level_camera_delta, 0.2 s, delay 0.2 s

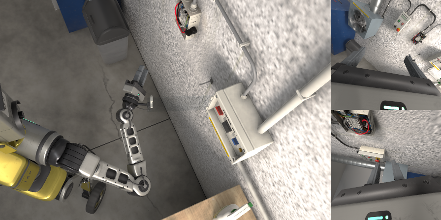R -24 1259 619, 35 -14 93, 38 92 -1, 31. L -647 1033 622, 71 30 63, 70 -35 -62, 110. Camera 2374, 5 94 33, 100 -5 0

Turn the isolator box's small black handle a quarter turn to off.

R531452512507531516500 L500500500
